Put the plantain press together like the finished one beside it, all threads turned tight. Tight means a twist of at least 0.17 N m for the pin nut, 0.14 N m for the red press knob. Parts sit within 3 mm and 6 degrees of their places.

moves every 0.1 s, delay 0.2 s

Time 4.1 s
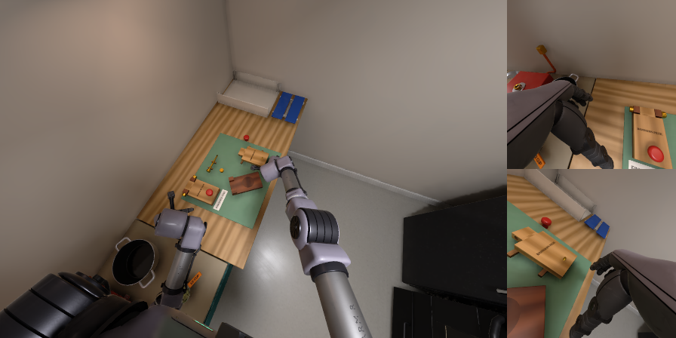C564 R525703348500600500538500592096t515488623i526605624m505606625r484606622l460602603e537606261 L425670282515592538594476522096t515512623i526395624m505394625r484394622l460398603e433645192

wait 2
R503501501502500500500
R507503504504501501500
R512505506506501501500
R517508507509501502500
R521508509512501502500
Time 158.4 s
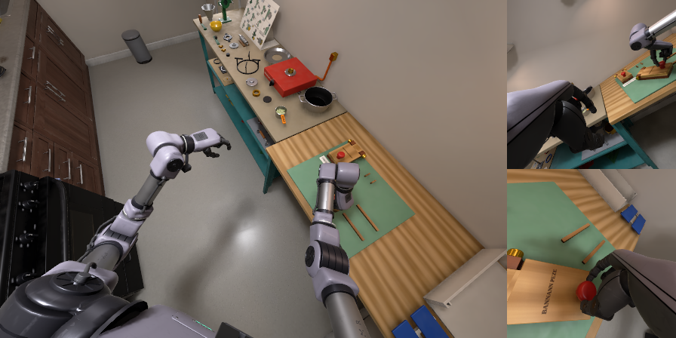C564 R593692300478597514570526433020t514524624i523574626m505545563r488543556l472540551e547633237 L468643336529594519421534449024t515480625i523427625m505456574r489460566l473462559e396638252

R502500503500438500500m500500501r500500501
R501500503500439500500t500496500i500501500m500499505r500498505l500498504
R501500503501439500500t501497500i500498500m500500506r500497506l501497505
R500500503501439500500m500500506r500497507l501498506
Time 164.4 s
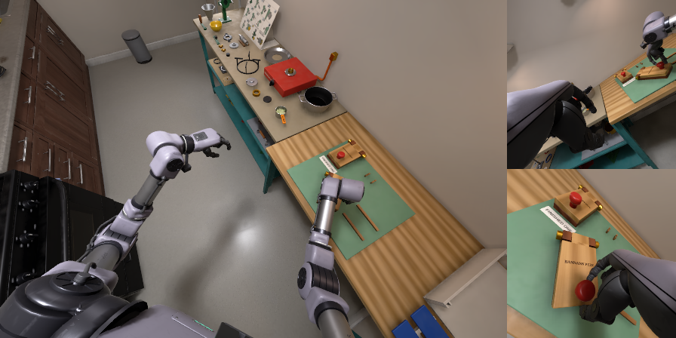C564 R594692301485596479572526565027t513517624i523574625m505544567r488541559l473539553e546642224 L468643336529594518421534449024t515480625i523427625m505456574r489460566l473462559e396638252

R497501502500438501500
R497500501500438501500i500500501
R496500500500439501500
R496500500500439501500
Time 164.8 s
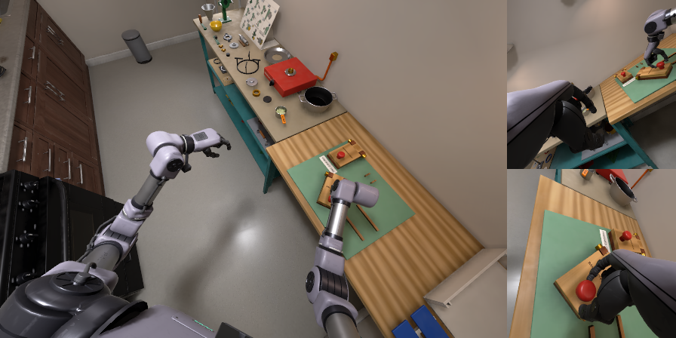C564 R594693302507596474496526596027t514517624i523574625m505543571r489540563l473538557e553642223 L468643336529594519421534449024t515480625i523427625m505456574r489460566l473462559e396638252

R496500499500438501500
R497500498499438501500m500500501r500500501l500500501
R497500497499438501500t501501500m500500502r500500502l500500502
R497499497499438501500m500500503r500500502
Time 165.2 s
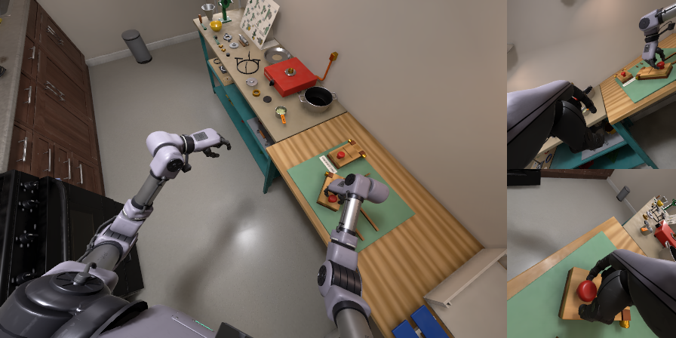C564 R593693303524596489425526560027t514517624i523574626m505543571r489540563l473538557e560636230 L468643336529594519421534449024t515480625i523427625m505456574r489460566l473462559e396638252

R498499497499438501500r500500502
R499499497499439501500t500502500i499496499l500500501
R499500497499444500500t500505500i499493499
R500500496499453500500
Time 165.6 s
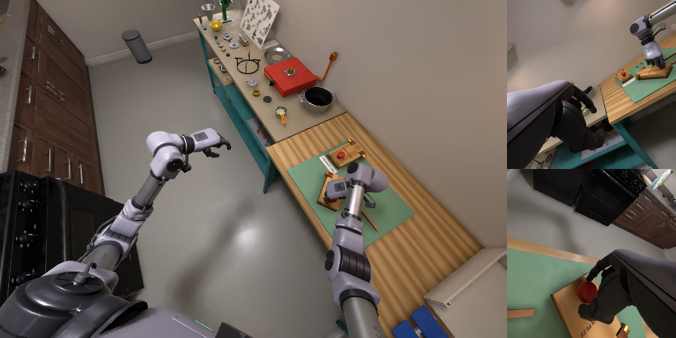C564 R592693302524597510405526481027t515518624i523574626m505543574r489540565l473538559e562627241 L468643336529594519421534449024t515480625i523427625m505456574r489460566l473462559e396638252

R499500498499470500500t500504500i500501500
R500499500500488500500t500499500i500501500
Rt500505499i499495499m500500499r500500499l500500499
R500500499t501511498i499488498m500500497r500500497l500500497
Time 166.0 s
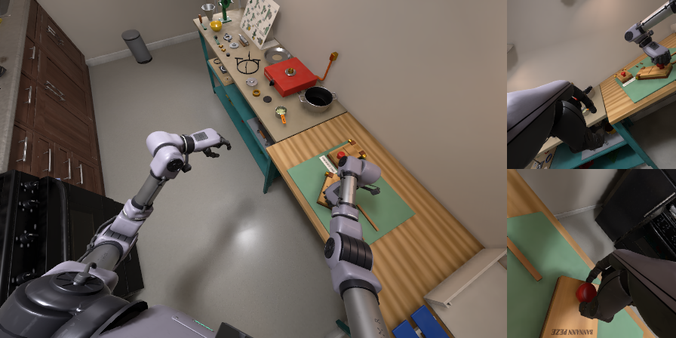C564 R592693302515597521429525434021t515521624i523571625m505543574r489540566l473538560e560623245 L468643336529594519421534449024t515480625i523427625m505456574r489460566l473462559e396638252

Rt501514497i499486496
Rt501511498i499490498m500500497r500500497
R500500500500503500500t501507499i500494499m500500497r500500497l500500498
R500500502500518500500t501508499i499493499m500500497l500500498
